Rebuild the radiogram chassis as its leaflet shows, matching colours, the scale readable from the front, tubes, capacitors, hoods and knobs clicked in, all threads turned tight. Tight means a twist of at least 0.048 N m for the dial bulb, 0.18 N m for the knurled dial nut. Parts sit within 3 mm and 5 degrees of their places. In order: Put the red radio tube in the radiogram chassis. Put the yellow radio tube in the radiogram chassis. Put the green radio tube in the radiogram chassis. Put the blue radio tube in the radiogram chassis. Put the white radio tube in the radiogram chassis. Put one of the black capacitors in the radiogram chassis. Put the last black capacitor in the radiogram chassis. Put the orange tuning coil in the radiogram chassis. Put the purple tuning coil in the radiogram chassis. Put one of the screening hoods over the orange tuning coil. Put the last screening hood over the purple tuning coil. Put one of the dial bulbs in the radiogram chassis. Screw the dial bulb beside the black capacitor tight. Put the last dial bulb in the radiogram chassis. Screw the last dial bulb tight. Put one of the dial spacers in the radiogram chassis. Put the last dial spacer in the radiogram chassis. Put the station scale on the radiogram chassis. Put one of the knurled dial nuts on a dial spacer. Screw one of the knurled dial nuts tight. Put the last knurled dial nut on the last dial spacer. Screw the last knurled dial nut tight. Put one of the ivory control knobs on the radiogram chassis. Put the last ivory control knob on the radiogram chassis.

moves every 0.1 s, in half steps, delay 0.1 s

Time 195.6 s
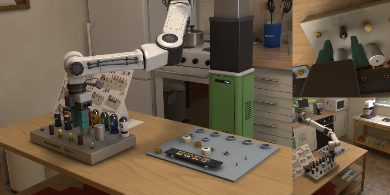C516 R441627599500600500432500574046e525563610

R612484469500552500500e609486487
R620492466500554500500e614486495
R622496466500556500500e612484503
R622500464500556498500e609482509
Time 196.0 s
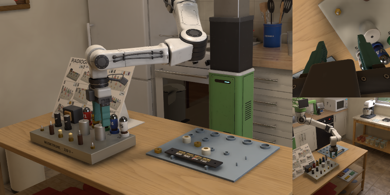C516 R467623592499600499468500595062e548561608

R622504466500556498500e605482515
R622508466502556498500e602482521
R622510464502556500500e598482528
R622514464500556500500e592482532
